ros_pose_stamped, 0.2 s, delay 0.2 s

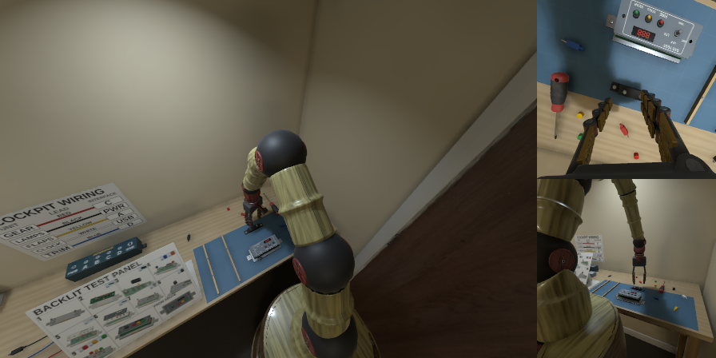R 566 -5 921, 0 0 -100, -41 91 0, 58. Base. Camera 52 157 1774, 64 -30 -71, -43 -90 0
pose: {position: {x: 0.5661, y: -0.0046, z: 0.9206}, orientation: {x: 0.209, y: -0.978, z: -0.001, w: 0.002}}
gripper: {position: 0.0578}
base: {forward: 0.0000, left: 0.0000, turn_left: 0.000}

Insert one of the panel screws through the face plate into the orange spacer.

pose: {position: {x: 0.5666, y: -0.0047, z: 0.9200}, orientation: {x: 0.209, y: -0.978, z: -0.001, w: 0.002}}
gripper: {position: 0.0182}
base: {forward: 0.0000, left: 0.0001, turn_left: 0.000}
